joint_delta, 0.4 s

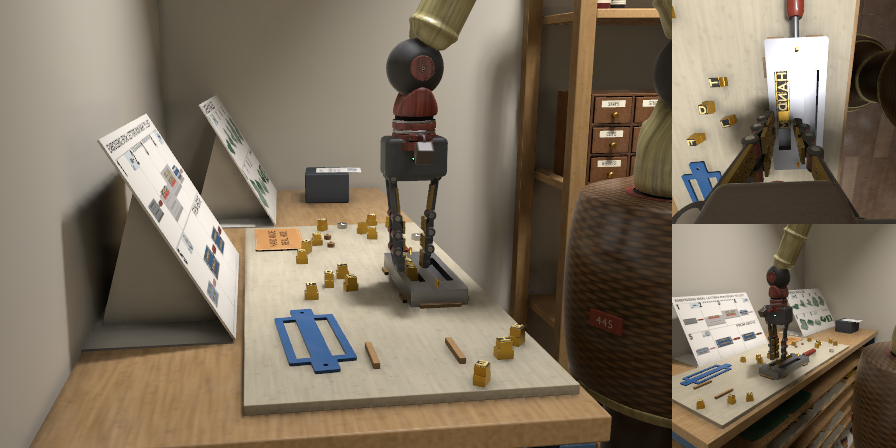R joints 20 11 30 111 0 27 93, 459 -154 904, 0 0 -100, -92 39 0, 26. Torso joints 240. Base. Camera 1088 714 1197, -48 -85 -22, -87 50 -1

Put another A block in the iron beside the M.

R588482488502504526436500 B500500500
